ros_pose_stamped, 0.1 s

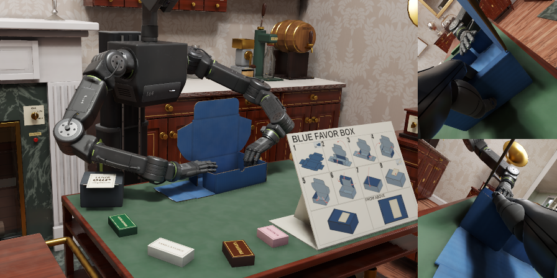R 415 -126 10, -5 58 -81, 25 80 55, 23, tips 40 89 62, 22 120 83, 4 129 86, -15 121 82, -34 103 71. L 489 92 33, -6 -17 -98, 22 96 -18, 4, tips 13 -34 102, 18 -51 105, 4 -51 104, -11 -52 102, -24 -53 91. Base. Camera 1396 -1247 556, -62 74 -26, 76 65 4
right_pose: {position: {x: 0.4155, y: -0.1259, z: 0.0105}, orientation: {x: -0.113, y: -0.946, z: -0.298, w: 0.061}}
right_gripper: {position: 0.0229}
right_thumb: {thumb_x: 0.0404, thumb_y: 0.0888, thumb_z: 0.0624}
right_index: {index_x: 0.0221, index_y: 0.1199, index_z: 0.0826}
right_middle: {middle_x: 0.0036, middle_y: 0.1287, middle_z: 0.0861}
right_ring: {ring_x: -0.0150, ring_y: 0.1212, ring_z: 0.0821}
right_little: {little_x: -0.0337, little_y: 0.1035, little_z: 0.0713}
left_pose: {position: {x: 0.4888, y: 0.0916, z: 0.0326}, orientation: {x: -0.114, y: -0.989, z: 0.090, w: 0.020}}
left_gripper: {position: 0.0041}
left_thumb: {thumb_x: 0.0128, thumb_y: -0.0341, thumb_z: 0.1024}
left_index: {index_x: 0.0181, index_y: -0.0506, index_z: 0.1054}
left_middle: {middle_x: 0.0036, middle_y: -0.0511, middle_z: 0.1040}
left_ring: {ring_x: -0.0108, ring_y: -0.0523, ring_z: 0.1017}
left_little: {little_x: -0.0236, little_y: -0.0533, little_z: 0.0914}
base: {forward: 0.0000, left: 0.0000, turn_left: 0.000}

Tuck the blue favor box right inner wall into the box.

right_pose: {position: {x: 0.4157, y: -0.1258, z: 0.0056}, orientation: {x: -0.115, y: -0.946, z: -0.296, w: 0.065}}
right_gripper: {position: 0.0251}
right_thumb: {thumb_x: 0.0409, thumb_y: 0.0878, thumb_z: 0.0644}
right_index: {index_x: 0.0221, index_y: 0.1213, index_z: 0.0811}
right_middle: {middle_x: 0.0036, middle_y: 0.1288, middle_z: 0.0860}
right_ring: {ring_x: -0.0151, ring_y: 0.1213, ring_z: 0.0820}
right_little: {little_x: -0.0353, little_y: 0.1019, little_z: 0.0729}
left_pose: {position: {x: 0.4907, y: 0.0923, z: 0.0245}, orientation: {x: -0.108, y: -0.989, z: 0.057, w: 0.080}}
left_gripper: {position: 0.0000}
left_thumb: {thumb_x: 0.0128, thumb_y: -0.0396, thumb_z: 0.1009}
left_index: {index_x: 0.0174, index_y: -0.0423, index_z: 0.1024}
left_middle: {middle_x: 0.0040, middle_y: -0.0446, middle_z: 0.1005}
left_ring: {ring_x: -0.0108, ring_y: -0.0513, ring_z: 0.1014}
left_little: {little_x: -0.0234, little_y: -0.0516, little_z: 0.0916}
